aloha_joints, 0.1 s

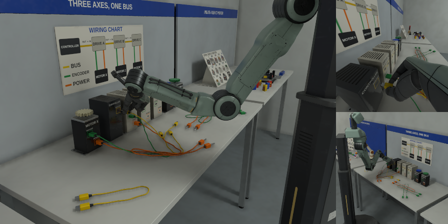R joints -64 27 86 -51 -102 120, 510 459 145, 51 30 -81, 50 -87 0, 1, tips 20 42 149, 22 71 150, 8 54 76, -14 52 67. Torso joints 674. Base. Camera -560 838 521, 83 -45 -32, -48 -88 0
[-1.119, 0.464, 1.506, -0.890, -1.776, 2.102, 0.01, 0.020, 0.042, 0.149, 0.022, 0.071, 0.150, 0.008, 0.054, 0.076, -0.014, 0.052, 0.067, 0.674, 0.000, 0.000, 0.000]

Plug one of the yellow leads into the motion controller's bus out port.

[-1.112, 0.509, 1.441, -0.879, -1.808, 2.146, 0.01, 0.022, 0.059, 0.143, 0.024, 0.056, 0.144, 0.008, 0.054, 0.076, -0.014, 0.052, 0.067, 0.674, 0.000, 0.000, 0.000]
